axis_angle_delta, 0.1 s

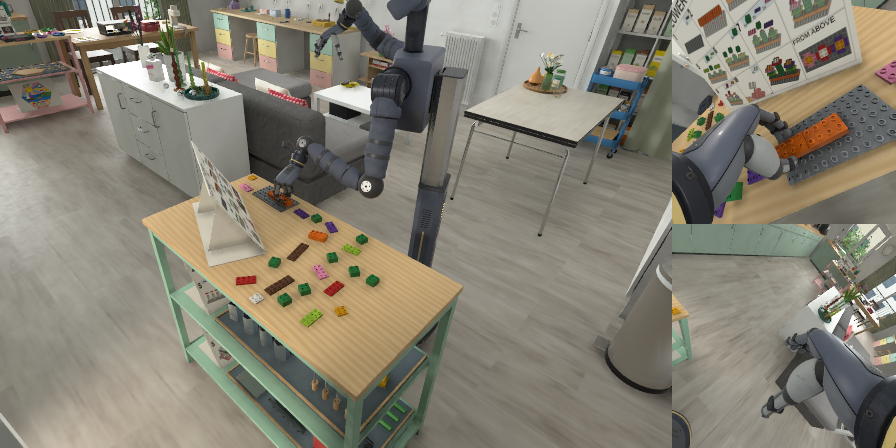R 461 -167 464, 0 0 -100, 100 0 0, 96, tips 15 -12 123, 21 106 124, 4 106 125, -13 107 122, -28 104 102. L 414 370 41, 1 1 -100, -35 -94 -1, 32, tips 14 -22 124, 24 -69 126, 6 -69 125, -10 -43 56, -22 -42 51. Base. Camera -295 1599 893, 30 -76 -57, -92 -38 3

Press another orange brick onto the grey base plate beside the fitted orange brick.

right position: 0.0 0.0 0.0
left position: 0.0 0.0 1.1; gripper: 4.3; thumb: 0.0 0.4 0.0; index: 0.0 -0.7 0.0; middle: 0.0 -0.7 0.0; ring: 0.0 0.0 0.3; little: 0.1 0.1 0.1
base: 0.0 0.0 0.0
